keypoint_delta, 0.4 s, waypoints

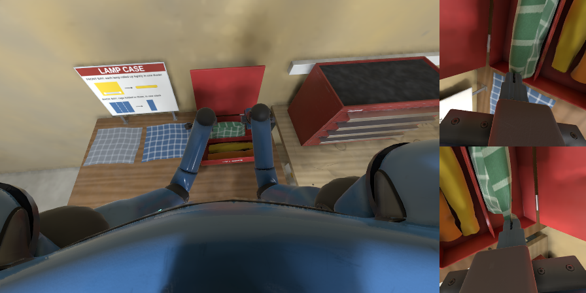R 143 644 479, -5 88 47, -9 -47 88, 2. L -62 644 458, -4 88 47, 9 47 -88, 2. Base. Head -6 63. Camera 834, 0 89 46, 100 0 0

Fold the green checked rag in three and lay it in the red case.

R500501500499498503500503495 L500501500499498503500502495 B500500500
